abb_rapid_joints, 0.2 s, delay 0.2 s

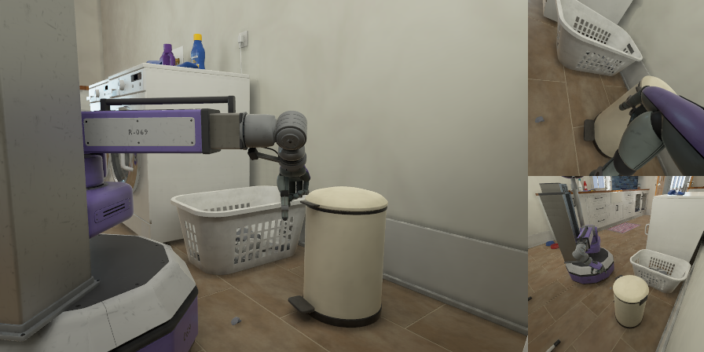R joints 91 91 49 38 -91 -90, 154 -515 371, 1 0 -100, 100 0 1, 65, tips 15 -10 122, 16 103 119, 6 37 87, -9 31 79, -18 32 71. Torso joints 61. Camera -727 -575 582, 98 13 -14, 14 -99 1
MoveAbsJ [90.9,91.0,49.1,37.6,-91.2,-89.9], vmax, fine, tool0;
g_MoveTo 65.0;
Set_thumb [14.9,-10.0,122.0];
Set_index [15.7,103.2,118.6];
Set_middle [6.5,36.8,87.0];
Set_ring [-8.8,31.4,78.7];
Set_little [-18.2,32.2,70.6];
Set_torso [61.5];

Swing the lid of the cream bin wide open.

MoveAbsJ [94.1,79.7,28.0,60.1,-78.1,-95.1], vmax, fine, tool0;
g_MoveTo 65.1;
Set_thumb [14.8,-9.7,122.0];
Set_index [15.9,103.4,119.0];
Set_middle [6.5,36.7,86.9];
Set_ring [-8.8,31.2,78.0];
Set_little [-17.7,32.4,70.7];
